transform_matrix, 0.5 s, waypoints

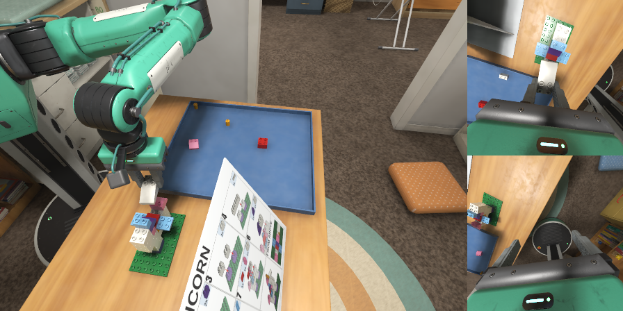R 499 10 1102, 0 0 -100, 0 -100 0, 110. L 511 356 960, -1 1 -100, -50 -86 0, 31. Base. Camera 865 385 1398, -57 29 -77, 49 87 -3
right matrix: 1.000 -0.001 0.001 0.499 -0.001 -1.000 -0.001 0.010 0.001 0.001 -1.000 1.102; gripper: 0.110
left matrix: 0.864 -0.503 -0.007 0.511 -0.503 -0.864 0.007 0.356 -0.009 -0.003 -1.000 0.960; gripper: 0.031
base: 0.000 0.000 0.000

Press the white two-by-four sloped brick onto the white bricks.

right matrix: 1.000 0.000 0.000 0.499 0.000 -1.000 0.001 0.010 0.000 -0.001 -1.000 1.102
left matrix: 0.795 -0.606 -0.001 0.588 -0.606 -0.795 0.007 0.290 -0.005 -0.005 -1.000 0.953; gripper: 0.000
